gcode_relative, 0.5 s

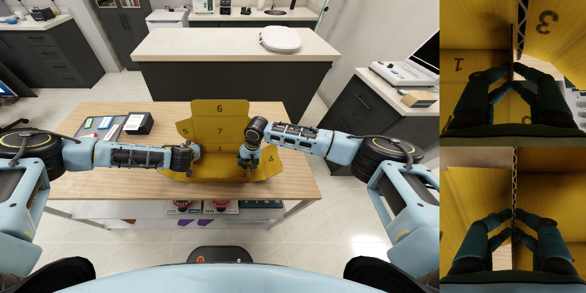R 482 -122 39, 0 1 -100, -1 100 1, 0, tips 18 -6 130, 19 8 130, -19 6 129, -19 -8 129. L 533 118 77, 70 0 -72, 0 100 0, 0, tips 19 5 130, 19 -7 130, -19 -6 131, -19 4 130. Base. Head 0 52. Camera 128 0 621, 61 0 -79, 0 -100 0

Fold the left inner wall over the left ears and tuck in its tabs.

T1 G91 G1 X0.0 Y0.9 Z-17.4
T1 M100 (ring) 0.0 -0.7 0.4
T2 G91 G1 X-0.6 Y0.8 Z0.1
